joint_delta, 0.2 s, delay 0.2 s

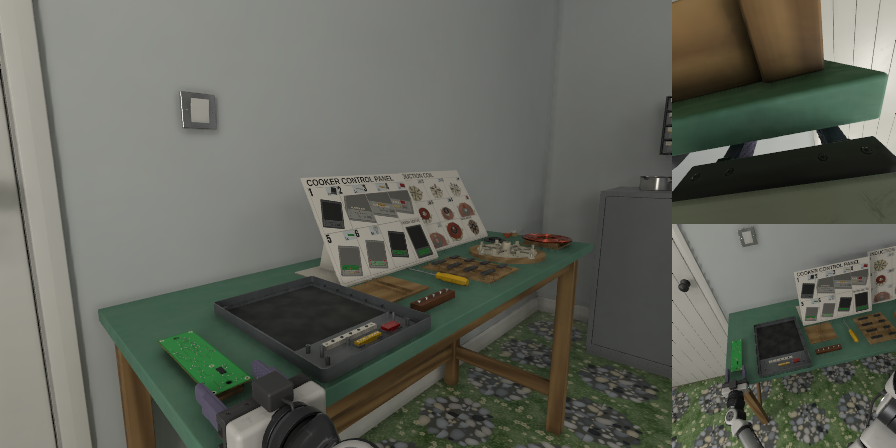R joints -92 53 97 83 18 31 -69, 816 237 26, 90 -44 1, 44 90 0, 67. Torso joints 606. Base. Camera 529 595 299, 36 -92 -16, -93 -37 -2

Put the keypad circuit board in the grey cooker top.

R595662498389492633417500 B500500500
